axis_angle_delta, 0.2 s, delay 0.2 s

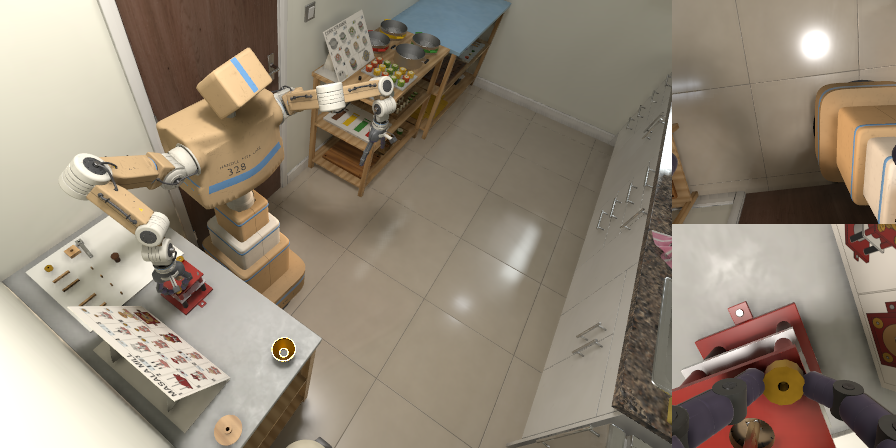R 256 -477 146, -1 0 -100, -32 -95 0, 20, tips 0 -19 146, 0 18 146. L 385 415 254, 0 0 -100, 0 -100 0, 126, tips 0 75 146, 0 -74 147. Base. Camera 933 -660 1305, -32 52 -79, 77 63 10

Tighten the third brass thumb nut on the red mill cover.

right position: 0.0 0.0 0.0; rotation: 0.00 0.00 -1.00 55.0; gripper: 0.4; thumb: 0.0 1.1 -0.4; index: 0.0 -1.4 -0.5
left position: 0.0 0.0 0.0; rotation: -0.32 0.95 0.00 0.1
